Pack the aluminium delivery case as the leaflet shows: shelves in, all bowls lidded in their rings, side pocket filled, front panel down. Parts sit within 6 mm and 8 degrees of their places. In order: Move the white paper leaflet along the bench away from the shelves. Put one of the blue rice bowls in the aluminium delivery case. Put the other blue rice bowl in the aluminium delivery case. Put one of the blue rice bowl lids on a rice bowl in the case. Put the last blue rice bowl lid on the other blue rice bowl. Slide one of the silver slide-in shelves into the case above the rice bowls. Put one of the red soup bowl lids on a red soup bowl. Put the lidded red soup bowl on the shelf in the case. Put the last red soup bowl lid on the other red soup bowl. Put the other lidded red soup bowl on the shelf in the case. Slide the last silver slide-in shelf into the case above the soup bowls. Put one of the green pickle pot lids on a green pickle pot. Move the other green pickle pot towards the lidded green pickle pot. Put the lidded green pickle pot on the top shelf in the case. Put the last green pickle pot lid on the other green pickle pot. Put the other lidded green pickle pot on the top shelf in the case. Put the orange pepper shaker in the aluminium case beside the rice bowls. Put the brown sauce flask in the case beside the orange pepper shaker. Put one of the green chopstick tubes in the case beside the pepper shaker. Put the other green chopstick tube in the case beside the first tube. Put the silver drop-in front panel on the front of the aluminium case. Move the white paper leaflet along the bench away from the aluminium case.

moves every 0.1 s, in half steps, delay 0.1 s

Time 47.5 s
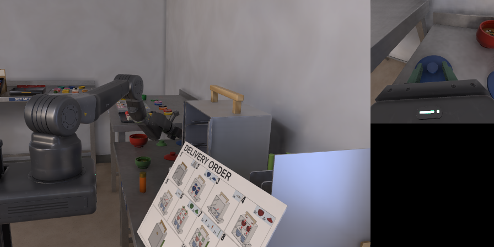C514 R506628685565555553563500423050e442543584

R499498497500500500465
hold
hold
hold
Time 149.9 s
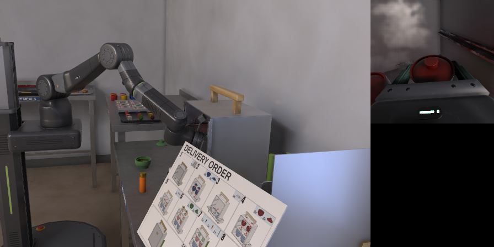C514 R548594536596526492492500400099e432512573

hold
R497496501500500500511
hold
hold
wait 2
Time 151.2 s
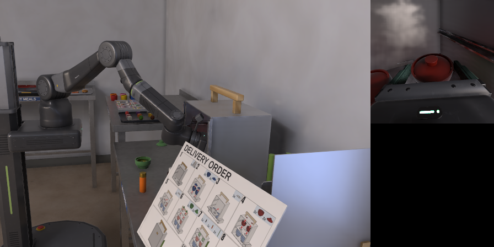C514 R545594536596526492492500400110e431509573

R430496499
R423498495
R419498493
R421498494
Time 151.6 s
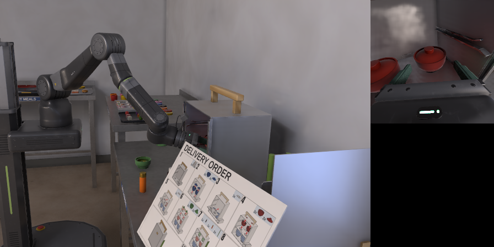C514 R530593536596526492491500400110e424502570

R423498495
R426498493
R439498496
R458498499
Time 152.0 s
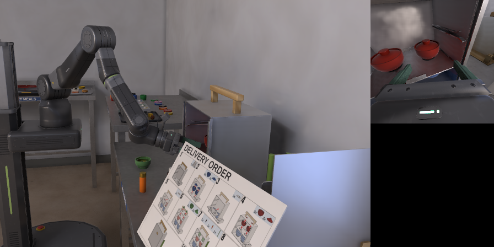C514 R513593534596526492491500400110e417496566

R477500500
hold
hold
hold
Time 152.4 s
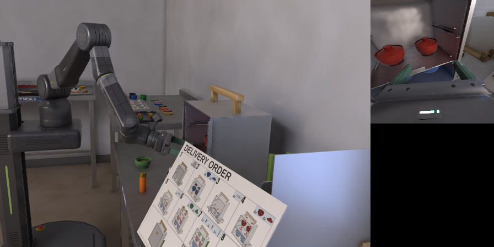C514 R508593534596526492492500400110e414495564

hold
R497482503492494499460
R493462506482488497460
R490440509472482496460
R489426513463476495460
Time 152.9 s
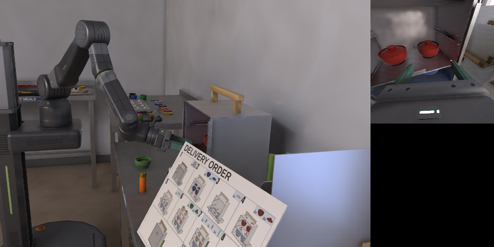C514 R507588534597524496498491400086e413493565

R487416517455472496460
R488414521448468496469
R492420522446466495500
R495428524446466495500
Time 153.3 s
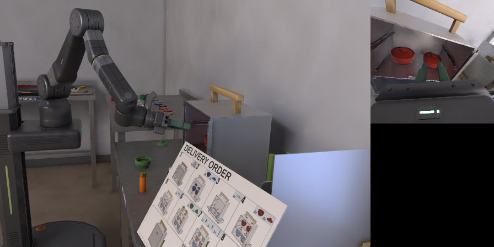C514 R505571538597522509518457412026e407482569

R497436525448466496500
R500442523448468496500
R503450520446468497500
R506454519446466497500
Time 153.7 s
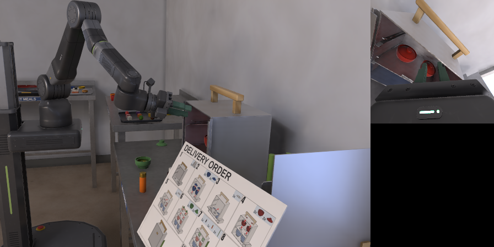C514 R505558543594525524535426442026e403475575

R508460518448466496500
R511464517448466496500
R512470513448466496500
R514474509450466496500
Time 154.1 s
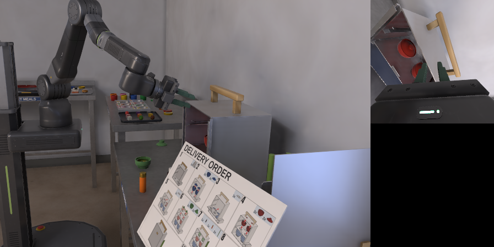C514 R507549546587535535542410486026e402472579

R517478506449464498500
R518480504448464497500
R519484501448464497500
R522488500449464498500
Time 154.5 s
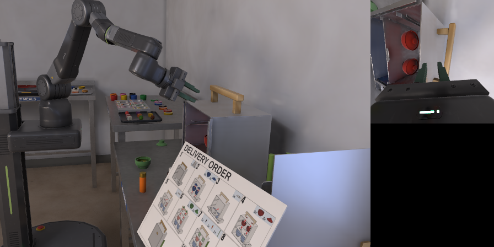C514 R511545547577548542537413533026e405473581

R523492496449464498500
R524496494449464498500
R523498489451464501500
R523500489450464503500
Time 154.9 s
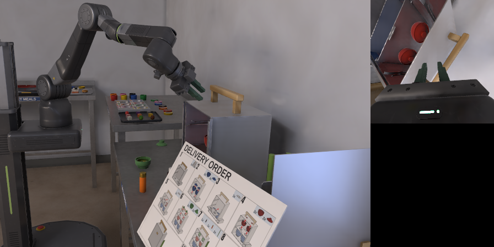C514 R516544545566564540521433571026e411476583

R524504488449464504500
R525506486449464504500
R522508482450464507500
R518510481452464510500
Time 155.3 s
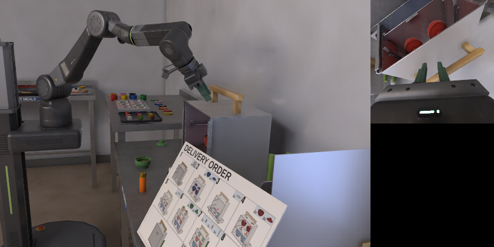C514 R522546542553579529499466594026e419482585

R515510482456466509500
R512510485462472509500
R506506489472480507500
R503502493481488506500
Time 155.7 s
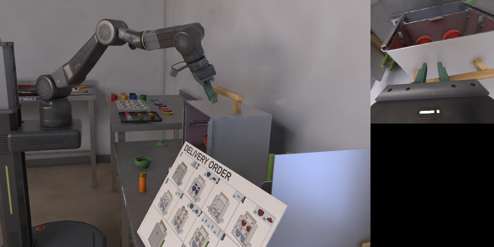C514 R526548538542590514478495597026e427490587

R500500496490494503500
hold
hold
hold
B500498500
